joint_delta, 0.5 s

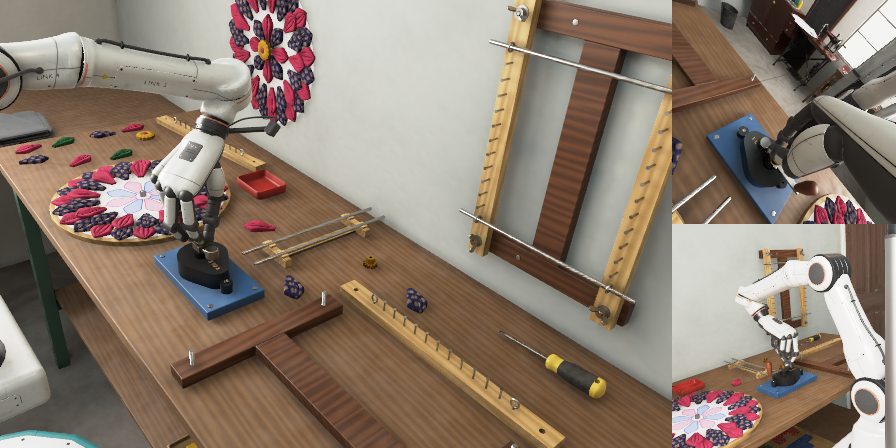R joints 4 19 87 -66 137 104, 502 -100 906, 1 2 -100, -94 -35 -1, 0, tips 40 61 171, 32 74 175, 5 73 175, -14 61 79, -31 60 72. Torso joints 335. Base. Camera 39 -1012 1524, 58 64 -50, 76 -64 5

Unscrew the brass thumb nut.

R495505500507493511501t492522490i498489494m502490494r500500500l501499501 B500500500
